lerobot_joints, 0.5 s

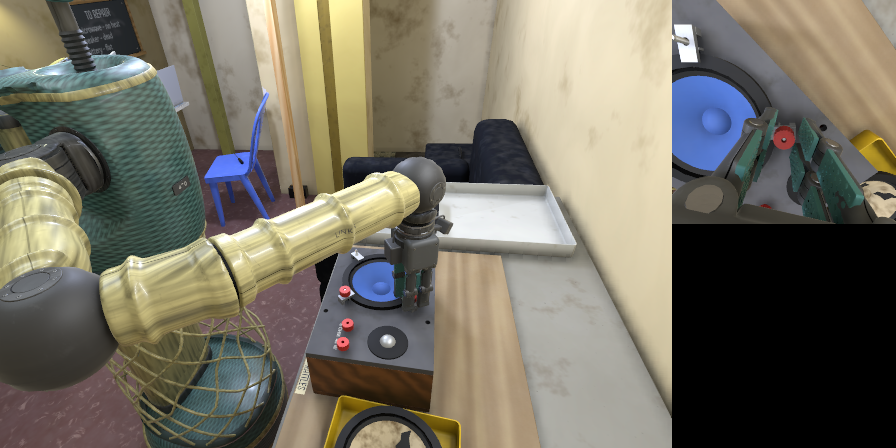R joints 95 38 85 95 -86 -88 23, 791 -139 1034, -1 -1 -100, 55 -83 0, 26. Torso joints 708. Base. Camera 854 -664 1551, -30 78 -56, 95 31 -8
{"j1.pos": 94.7, "j2.pos": 38.5, "j3.pos": 84.5, "j4.pos": 95.4, "j5.pos": -86.5, "j6.pos": -87.8, "j7.pos": 23.0, "grip.pos": 24, "t1.pos": 707.5, "forward.pos": 0.0, "left.pos": 0.0, "turn_left.pos": 0.0}

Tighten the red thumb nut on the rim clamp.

{"j1.pos": 94.4, "j2.pos": 38.6, "j3.pos": 85.2, "j4.pos": 95.5, "j5.pos": -86.8, "j6.pos": -88.1, "j7.pos": -34.5, "grip.pos": 24, "t1.pos": 705.5, "forward.pos": 0.0, "left.pos": 0.0, "turn_left.pos": 0.0}
